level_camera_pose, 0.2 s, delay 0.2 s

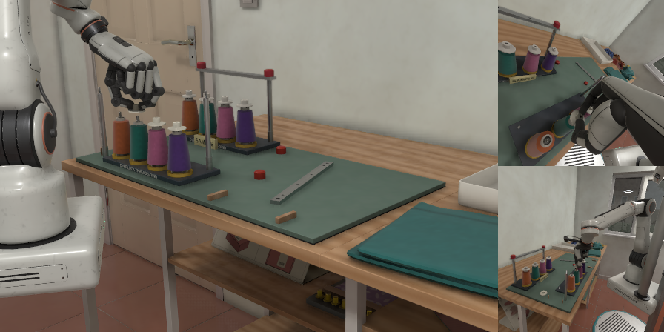R -278 311 1573, 0 100 0, 96 0 -28, 3, tips 24 48 155, 26 79 157, 9 64 89, -15 61 79, -31 59 72. Base. Camera 466, -1 28 96, 100 3 0
R430578643500600500596500472003t500500500i500500500m500500500r500500500l500500500 B500500500

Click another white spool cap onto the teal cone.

R431579643502600501596498472000t502511496i501491495l501500500
